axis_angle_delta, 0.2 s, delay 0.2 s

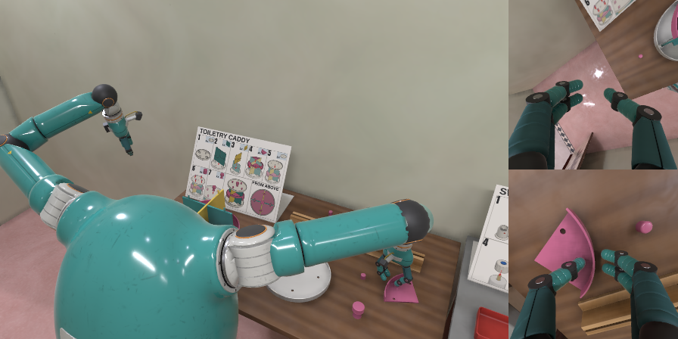R 447 -521 786, 0 2 -100, 47 88 2, 23, tips 0 -20 145, 12 19 147, -12 21 146. L 438 401 1097, 32 12 -94, -64 -71 -31, 30, tips 0 24 146, 12 -23 147, -12 -23 147. Base. Camera -477 -457 1753, 77 33 -55, 37 -93 -3

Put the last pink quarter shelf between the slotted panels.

right position: -0.1 0.0 -0.4; rotation: -0.35 -0.81 0.47 0.1; gripper: 1.6; thumb: 0.0 0.4 -0.1; index: 0.0 -0.5 0.0; middle: 0.0 -0.5 0.0
left position: 0.0 0.0 0.0; gripper: 3.0; thumb: 0.0 0.0 0.0; index: 0.0 0.0 0.0; middle: 0.0 0.0 0.0
base: 0.0 0.0 0.0
